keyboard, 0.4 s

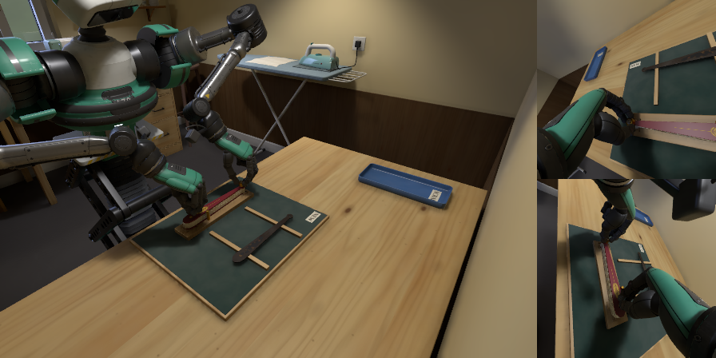R -188 438 580, 0 100 0, 98 0 19, 0, tips 15 41 124, 24 50 125, 7 50 126, -10 41 60, -22 40 55. L -81 443 714, 0 100 1, -99 0 11, 9, tips 16 -35 124, 24 -59 125, 6 -58 125, -10 -40 59, -21 -40 53. Base. Camera 508, 0 52 85, 100 1 0

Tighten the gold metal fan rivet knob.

L> a2 e43 j1 x9 thumb -2 0 0 index 0 -1 1 middle 0 -1 1 ring 0 -1 -2 little 0 -1 -1
